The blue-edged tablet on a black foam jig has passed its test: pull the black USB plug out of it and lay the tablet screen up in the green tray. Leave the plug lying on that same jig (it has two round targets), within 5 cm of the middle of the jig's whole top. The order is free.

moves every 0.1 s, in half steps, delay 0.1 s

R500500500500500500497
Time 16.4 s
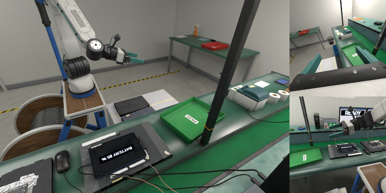C534 R496567443591529530532495405110

R496508505496496502500
R491522508489490504492
R486536512482482507500
R481546516477476510495
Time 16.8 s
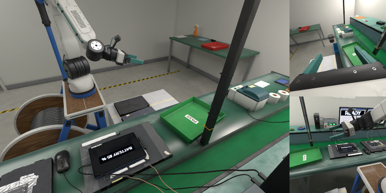C534 R494571445588534534540489409102

R478548516476474512500
R476548515476474512495
R476548512477472510500
R476546509477472510495
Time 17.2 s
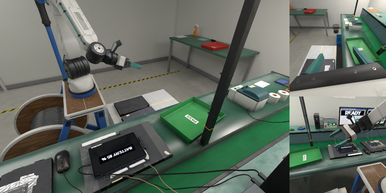C534 R489582448576549543559477423093

R474544505478472509500
R473542502478470509495
R476540499478468509500
R475538496480468507495
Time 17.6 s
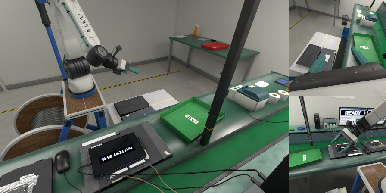C534 R484591449564560549574470440083

R472538494480470507500
R473536489480470507495
R472534487482468507500
R472534484482466507495
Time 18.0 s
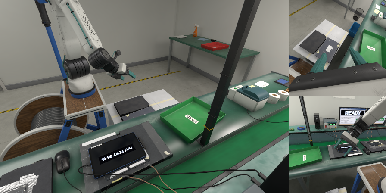C534 R477600447545572553589467468073

R474534481482466507500
R474532478482466507496
R474530475485466506500
R475530471485466506495
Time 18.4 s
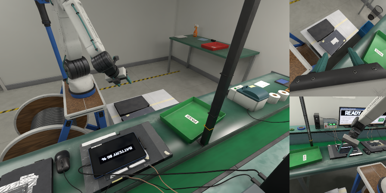C534 R471607442528580553595469497064

R474530468485466506500
R475526466486466505495
R477526465488466506500
R476526462487464508495
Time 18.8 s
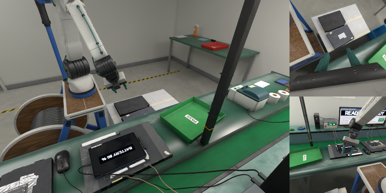C534 R466614435510586550593474525054

R477524458490464507500
R479524454490464507495
R478524453490464507500
R481522453490464507496
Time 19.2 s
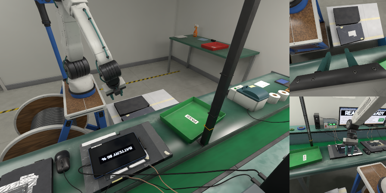C534 R461619426495590544585481549044

R481520448491464508500
R484520445491464508495
R485520444492464507500
R485518444494464508495
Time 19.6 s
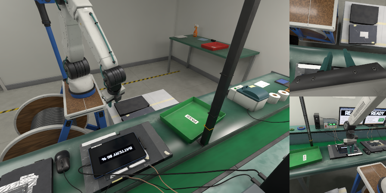C534 R456624412477591533566490574035

R486518439493464510500
R489516439493464510496
R490516437494464511500
R491516436494464511500
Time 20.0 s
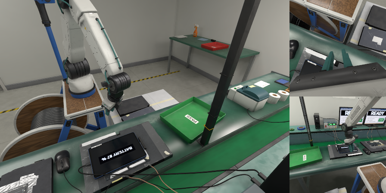C534 R453628399462590521543497590026

R492516434494464511500
R495514434496464512500
R496512432496464512500
R496512432496464512500
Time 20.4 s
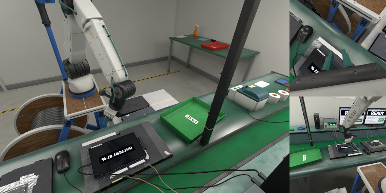C534 R452631385452587508520502598026

R499512432498464513500
R502512431498464513500
R502510431496466515500
R503510430498466516500
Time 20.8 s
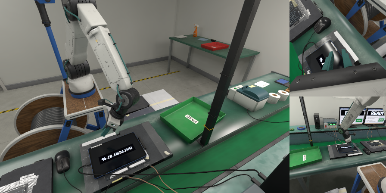C534 R452633370443582492492504600026

R505510431498466516500
R507510430498466516500
R509508439499468514500
R507506450499474512500
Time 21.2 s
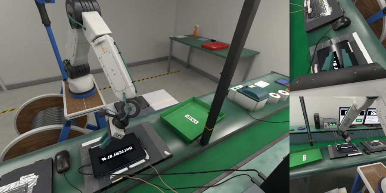C534 R453636354437574476466501594026

R504502468498484509500
R502502487
R501500496499498502500
hold
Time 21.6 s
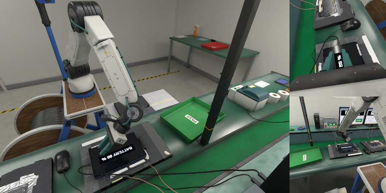C534 R454636348436571470457500590026

hold
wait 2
R491504498504500491500
R484510495509500482500
R476514492512500474500
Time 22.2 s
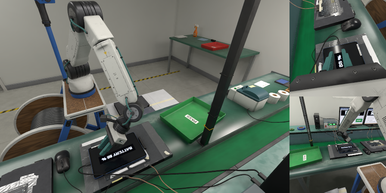C534 R453637348439574471457500590026

R472518491515498466500
R469516491517500465500
R469516491517500468500
R470516490517498468500
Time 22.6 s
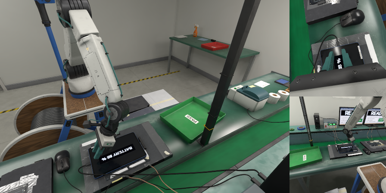C534 R446641346459589480456500590026

R472516491518500466500
R473518492517500465500
R474518491515500466500
R482520494512500474500
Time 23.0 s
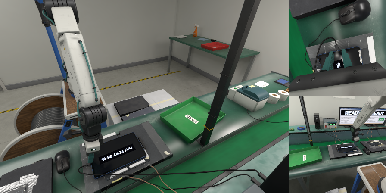C534 R440645344484598492456500590026

R491522496509500482500
R496514499506500489500
R497506500
R500502500501498498500
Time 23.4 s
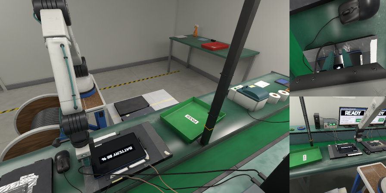C534 R438648343496600498456500590026

hold
hold
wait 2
R500502500
R500506500
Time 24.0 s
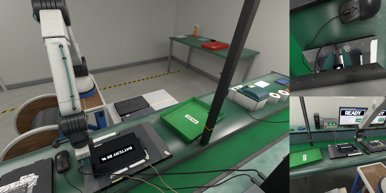C534 R438649343497600498455500590026

R498510499
R498510499
R500510500
R499510502
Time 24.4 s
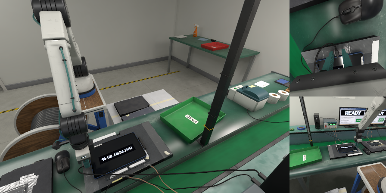C534 R438651343497600498455500589026

R499508502
hold
hold
hold
